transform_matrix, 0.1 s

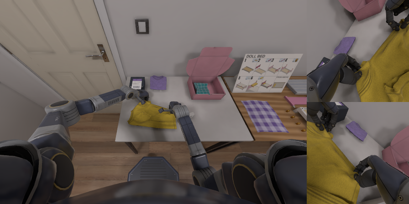R 481 -132 795, 1 1 -100, 100 -4 1, 0, tips 17 43 122, 23 57 125, 7 54 124, -10 43 56, -22 42 51. L 575 69 795, 0 -1 -100, -76 65 -1, 0, tips 18 -45 121, 22 -60 125, 4 -57 125, -13 -53 122, -28 -55 109. Base. Head 0 56. Camera 103 1 1487, 56 0 -83, 0 -100 0
right matrix: 0.041 0.999 0.014 0.481 0.999 -0.041 0.006 -0.132 0.007 0.014 -1.000 0.795; gripper: 0.000; thumb: 0.017 0.043 0.122; index: 0.023 0.057 0.125; middle: 0.007 0.054 0.124; ring: -0.010 0.043 0.056; little: -0.022 0.042 0.051
left matrix: -0.651 -0.759 0.005 0.575 -0.759 0.651 -0.010 0.069 0.004 -0.010 -1.000 0.795; gripper: 0.000; thumb: 0.018 -0.045 0.121; index: 0.022 -0.060 0.125; middle: 0.004 -0.057 0.125; ring: -0.013 -0.053 0.122; little: -0.028 -0.055 0.109
base: 0.000 0.000 0.000
head: 0.000 0.978

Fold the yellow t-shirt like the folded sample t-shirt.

right matrix: 0.041 0.999 0.001 0.479 0.999 -0.041 0.003 -0.132 0.003 0.000 -1.000 0.789; thumb: 0.018 0.059 0.115; index: 0.022 0.046 0.121; middle: 0.005 0.045 0.120; little: -0.021 0.041 0.051
left matrix: -0.652 -0.758 -0.002 0.573 -0.758 0.652 -0.002 0.071 0.003 0.000 -1.000 0.792; thumb: 0.018 -0.059 0.115; index: 0.020 -0.045 0.121; middle: 0.004 -0.051 0.122
